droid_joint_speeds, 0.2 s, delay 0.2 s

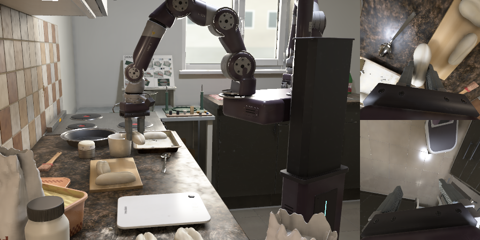R joints 36 -1 29 130 -1 21 -35, 253 -328 172, 1 -2 -100, -1 100 -2, 94. L joints 65 22 36 96 -1 26 -64, 212 524 105, 0 1 -100, 0 100 1, 34. Torso joints 839. Base. Camera -895 1025 407, 83 -52 -20, -53 -85 0

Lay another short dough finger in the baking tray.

[0.00, 0.00, 0.00, 0.00, 0.00, 0.00, 0.00, 0.00, -0.41, -0.11, 0.01, 0.10, -0.01, 0.00, 1.09, 0.65, 0.000, 0.000, 0.000, 0.00]
